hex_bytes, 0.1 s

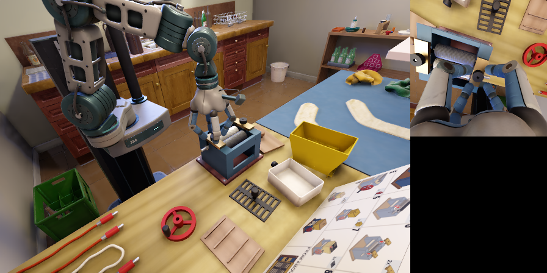R -9 358 494, 2 100 -1, -98 2 -18, 41, tips 0 -31 157, 32 0 157, 0 29 157, -29 0 157. Base. Camera 524, -6 60 80, 100 10 0

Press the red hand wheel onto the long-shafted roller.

82D82477F8058007E4B54800800800800800800800800800800800800800800800
